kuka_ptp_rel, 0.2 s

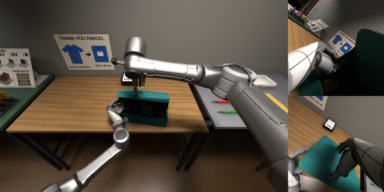R joints 80 28 -65 103 60 -99 92, 636 37 1048, -21 3 -98, 97 -13 -21, 88, tips 10 -1 134, 25 103 136, 7 103 136, -12 103 131. L joints 14 19 -43 93 -70 -65 172, 661 140 929, 95 -31 -7, -32 -94 -15, 0, tips 18 -45 133, 25 -59 135, 6 -58 134, -11 -51 130. Torso joints 739. Base. Head 0 42. Camera 140 0 1445, 74 0 -67, 0 -100 0

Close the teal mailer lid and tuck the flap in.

R: PTP_REL {A1 0.40, A2 -0.17, A3 0.98, A4 -0.56, A5 1.43, A6 -0.32, A7 -0.25}
R: GRIP(90.1)
R: SET_index({index_x 0.1, index_y 1.7, index_z 0.0})
R: SET_middle({middle_x 0.0, middle_y 1.6, middle_z 0.0})
R: SET_ring({ring_x 0.0, ring_y 1.6, ring_z 0.0})
L: SET_ring({ring_x 0.0, ring_y -1.3, ring_z 0.0})
